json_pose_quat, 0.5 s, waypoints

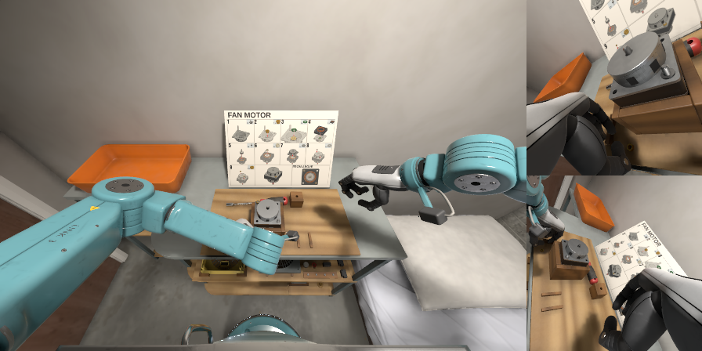R 401 -233 202, 0 0 -100, 76 65 0, 5, tips 17 32 107, 18 61 108, 7 43 74. L 357 51 43, 0 0 -100, -80 -60 0, 6, tips 17 -31 105, 18 -61 107, 6 -43 73. Base. Head 0 47. Camera 144 0 575, 68 0 -73, 0 -100 0
{"right": {"position": [0.401, -0.233, 0.202], "rotation": [0.002, 0.421, 0.907, 0.002], "gripper": 0.005, "thumb": [0.017, 0.032, 0.107], "index": [0.018, 0.061, 0.108], "middle": [0.007, 0.043, 0.074]}, "left": {"position": [0.357, 0.051, 0.043], "rotation": [0.001, 0.894, -0.447, -0.002], "gripper": 0.006, "thumb": [0.017, -0.031, 0.105], "index": [0.018, -0.061, 0.107], "middle": [0.006, -0.043, 0.073]}, "base": [0.000, 0.000, 0.000], "head": [0.000, 0.823]}

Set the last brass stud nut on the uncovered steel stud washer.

{"right": {"position": [0.401, -0.234, 0.202], "rotation": [0.001, 0.422, 0.907, 0.001], "gripper": 0.006}, "left": {"position": [0.357, 0.050, 0.035], "rotation": [0.003, 0.894, -0.449, -0.002], "gripper": 0.008, "thumb": [0.017, -0.030, 0.106], "index": [0.017, -0.063, 0.107], "middle": [0.006, -0.043, 0.074]}, "head": [0.002, 0.824]}
